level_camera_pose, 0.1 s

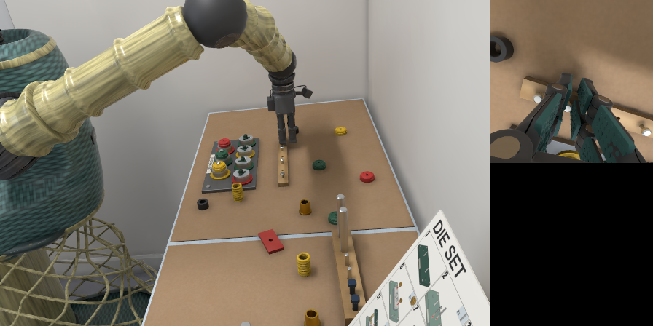R 47 636 1264, -1 100 0, -1 0 -100, 11. Base. Camera 676, -6 49 87, 99 13 0
R512659566499600500499500400011 B500500500

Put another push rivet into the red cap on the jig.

R512658566500600500499500400000
